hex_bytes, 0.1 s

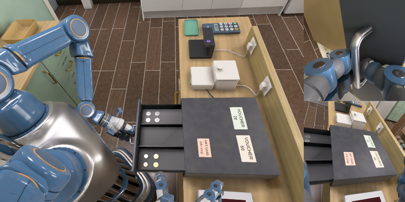R 46 479 63, 37 39 84, 92 -29 -27, 115, tips 0 -72 116, 15 70 117, -15 70 117. L -157 750 310, 74 62 -27, 63 -77 -3, 1, tips 0 16 115, 16 -6 117, -15 -9 119. Camera 795, -7 84 54, 100 8 0

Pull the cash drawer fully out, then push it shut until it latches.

800800800800800800000800800800800800800800800800800800800800800800FFF800800800800800800800800800
